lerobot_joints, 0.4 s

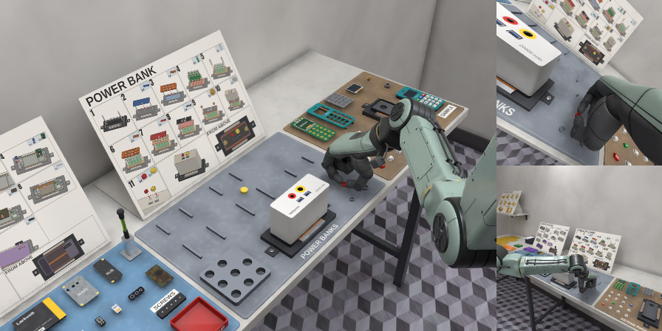R joints 38 10 80 29 -66 -54, 555 -236 835, 0 0 -100, 99 17 0, 0, tips 22 41 129, 24 68 131, 8 53 83, -14 48 74. Torso joints 780. Base. Camera -53 497 1665, 62 -46 -64, -62 -79 -3
{"j1.pos": 37.7, "j2.pos": 10.4, "j3.pos": 79.8, "j4.pos": 29.1, "j5.pos": -66.2, "j6.pos": -53.5, "grip.pos": 0, "thumb_x.pos": 22.4, "thumb_y.pos": 41.0, "thumb_z.pos": 128.7, "index_x.pos": 24.4, "index_y.pos": 67.9, "index_z.pos": 130.9, "middle_x.pos": 8.1, "middle_y.pos": 52.6, "middle_z.pos": 83.4, "ring_x.pos": -13.7, "ring_y.pos": 48.4, "ring_z.pos": 73.9, "t1.pos": 779.8, "forward.pos": 0.0, "left.pos": 0.0, "turn_left.pos": 0.0}

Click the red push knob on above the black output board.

{"j1.pos": 34.4, "j2.pos": 7.2, "j3.pos": 94.8, "j4.pos": 25.9, "j5.pos": -75.2, "j6.pos": -44.7, "grip.pos": 0, "thumb_x.pos": 23.2, "thumb_y.pos": 50.0, "thumb_z.pos": 124.8, "index_x.pos": 26.4, "index_y.pos": 59.7, "index_z.pos": 127.1, "middle_x.pos": 8.2, "middle_y.pos": 53.1, "middle_z.pos": 78.1, "ring_x.pos": -13.7, "ring_y.pos": 50.2, "ring_z.pos": 69.4, "t1.pos": 779.8, "forward.pos": 0.0, "left.pos": 0.0, "turn_left.pos": 0.0}
